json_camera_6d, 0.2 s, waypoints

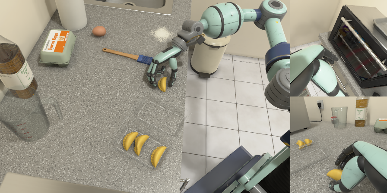R 65 -49 878, -2 96 29, -98 4 -21, 41, tips 16 19 124, 23 75 125, 6 76 125, -10 40 66. L 210 402 329, -51 -22 83, 57 -81 13, 96, tips 15 12 123, 21 -106 124, 4 -106 125, -13 -107 122. Camera 1613, 5 -57 -82
{"right": {"position": [0.065, -0.049, 0.878], "rotation": [0.212, 0.293, -0.932, -0.977, 0.041, -0.209], "gripper": 0.041, "thumb": [0.016, 0.019, 0.124], "index": [0.023, 0.075, 0.125], "middle": [0.006, 0.076, 0.125], "ring": [-0.010, 0.040, 0.066]}, "left": {"position": [0.210, 0.402, 0.329], "rotation": [-0.647, -0.538, -0.540, 0.566, -0.814, 0.132], "gripper": 0.096, "thumb": [0.015, 0.012, 0.123], "index": [0.021, -0.106, 0.124], "middle": [0.004, -0.106, 0.125], "ring": [-0.013, -0.107, 0.122]}}

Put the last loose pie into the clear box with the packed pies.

{"right": {"position": [0.064, -0.046, 0.880], "rotation": [0.211, 0.294, -0.932, -0.977, 0.044, -0.208], "gripper": 0.041, "thumb": [0.015, 0.019, 0.125], "index": [0.023, 0.075, 0.125], "middle": [0.006, 0.075, 0.125], "ring": [-0.010, 0.040, 0.065]}, "left": {"position": [0.209, 0.402, 0.329], "rotation": [-0.647, -0.537, -0.541, 0.565, -0.814, 0.132], "gripper": 0.096, "thumb": [0.015, 0.012, 0.123], "index": [0.021, -0.106, 0.124], "middle": [0.004, -0.106, 0.125], "ring": [-0.013, -0.107, 0.122]}}
